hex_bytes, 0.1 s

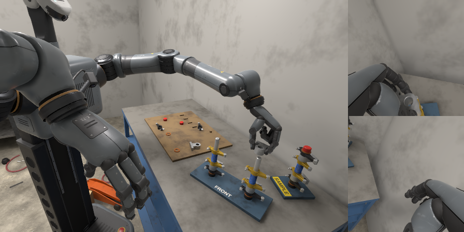R -96 255 248, 0 100 0, 90 0 -44, 96, tips 17 -13 122, 29 106 123, 6 107 125, -18 107 121. L 295 358 513, -20 95 -25, -92 -9 39, 13, tips 17 -25 123, 25 -65 125, 6 -45 64, -14 -43 57. Base. Camera 586, 1 44 90, 100 -3 0

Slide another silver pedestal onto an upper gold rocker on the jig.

8008008008008008000008008008008008008008008008008008008007F57FB827800800800FFF800800800800800800800800800800800800800800800
